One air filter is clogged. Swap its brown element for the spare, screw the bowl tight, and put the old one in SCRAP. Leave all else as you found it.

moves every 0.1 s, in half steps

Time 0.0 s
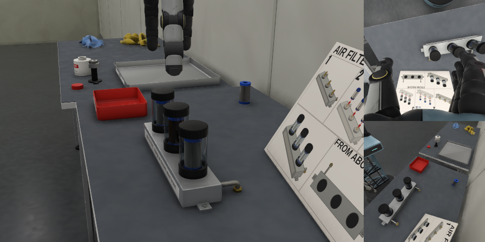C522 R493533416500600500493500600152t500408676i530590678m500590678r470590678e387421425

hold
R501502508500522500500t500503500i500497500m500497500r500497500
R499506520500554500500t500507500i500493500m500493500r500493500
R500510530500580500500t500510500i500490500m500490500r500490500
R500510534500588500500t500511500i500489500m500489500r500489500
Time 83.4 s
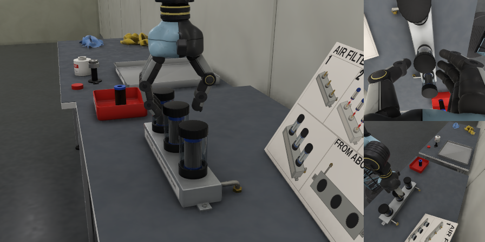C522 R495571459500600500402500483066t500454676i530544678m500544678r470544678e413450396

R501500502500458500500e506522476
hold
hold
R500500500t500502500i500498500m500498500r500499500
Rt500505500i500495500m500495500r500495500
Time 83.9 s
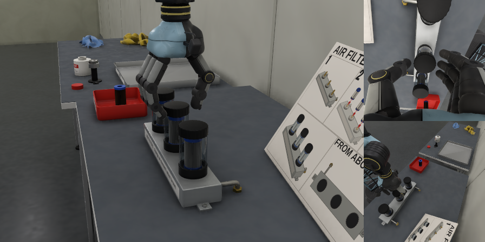C522 R495571459500600500406500465065t500455676i530543678m500543678r470543678e414453393

Rt500508500i500491500m500491500r500492500
Rt500511500i500489500m500489500r500489500
Rt500512500i500488500m500488500r500488500
Rt500512500i500488500m500501500r500488500
Rt500499500i500488500m500501499r500488500
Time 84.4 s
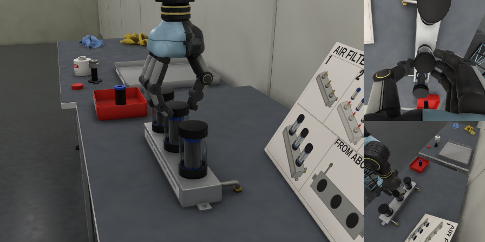C522 R495571459500600500406500465052t500464677i530528678m500539679r470528678e414453393

Rt500505498i500499499m500494498r500500499
Rt500513496i500497498m500487498r500498499
Rt500524493i500495497m500483497r500495497
R500500500500506500500t500526491i500492497m500483496r500492497
R500500500500538500500t500526492i500492498m500481496r500492498
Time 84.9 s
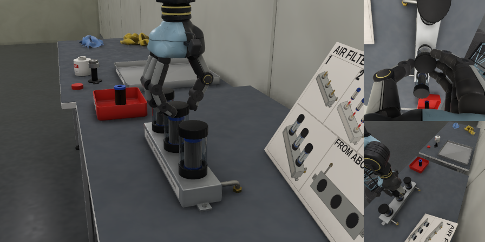C522 R495571460500600500405500468049t500466675i530522676m500538678r470524676e414453393

R499500498500574500500m500479495
R499502498500596500500t500525492
R499502498500602500500i500495499
R500502500500602500500
R500502500500604500500e490468544
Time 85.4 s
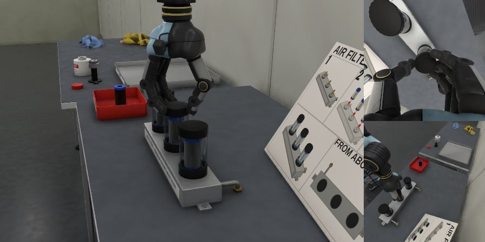C522 R495571459499600500412500548049t500466675i530522676m500539678r470524677e412445404

R500502500500604500500
R500502500500604500500
R499502503499604498500
R499502503499606498500
R501502502500606500500
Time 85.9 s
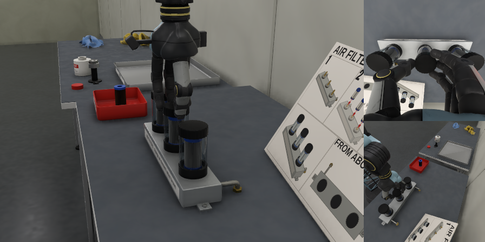C522 R495571459500600500484500599049t500466675i530522676m500539678r470524677e409437416

R501502502500604500500e495484544
R501502502500604500500
R501502504500604500500
R503502503500606500500
R503502503498606501500
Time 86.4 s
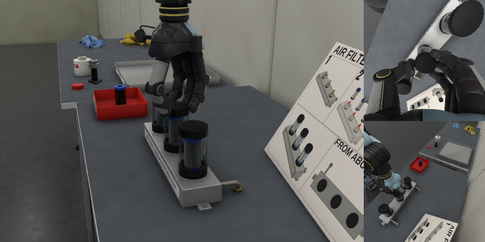C522 R494571459500600501568500573049t500466675i530522677m500539678r470524677e407433427

R503502503498604501500
R503502503498604501500
R505502502500602500500
R505502502500600500500e500494536
R504502501500600500500
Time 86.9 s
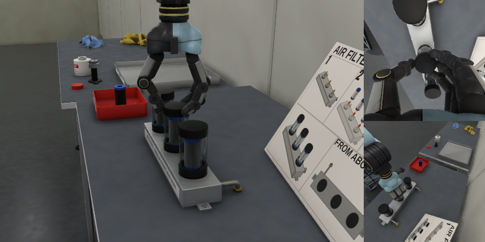C522 R494571460500600501600500493049t500466676i530521676m500538678r470524677e406430438

R504502501498600501500
R504502501498600501500
R504502501498600501500
R504502499500600500500
R504502499500600500500e501502532
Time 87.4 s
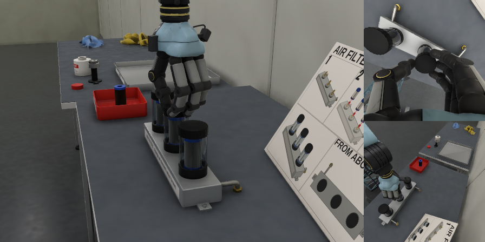C522 R494571460500600500559500419049t500466676i530521676m500538678r470524677e406429448

R504502499500600500500
R504502499500600500500
R504502499500600500500
R503502497500600500500
R503502497498600501500
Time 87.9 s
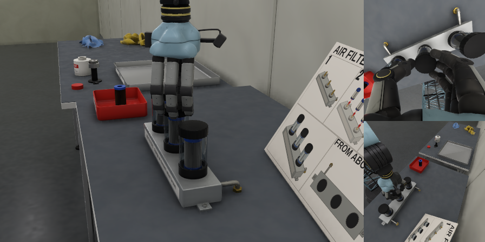C522 R495571461500600500476500403049t500466676i530522677m500538678r470524677e405429457

R503502497498602501500e501504533
R501502497500602500500
R501502497500604500500
R501502497500604500500
R501502497500598500500
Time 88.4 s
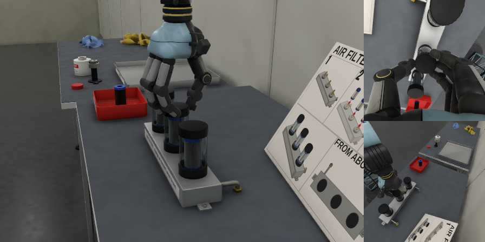C522 R496571460500600500410500457049t500467675i530520676m500539678r470525677e405431466

R499502498500566500500i500495498r500491497
Ri500500499r500489496
Ri500502500r500486495
R498502505500504500500
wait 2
Rt500512497m500489498r500493498
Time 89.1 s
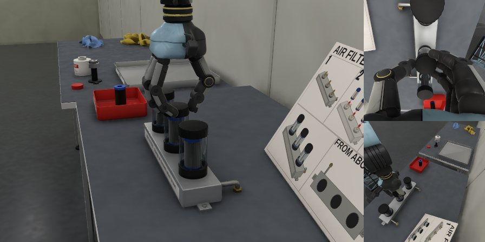C522 R496571459500600500403500475048t500467675i530518675m500539678r470527677e405431469

Rt500499500i500499500m500499500r500500501
Ri500501500m500501500r500501500
hold
Rt500499500i500502500m500501500r500501500
Ri500503500r500501500
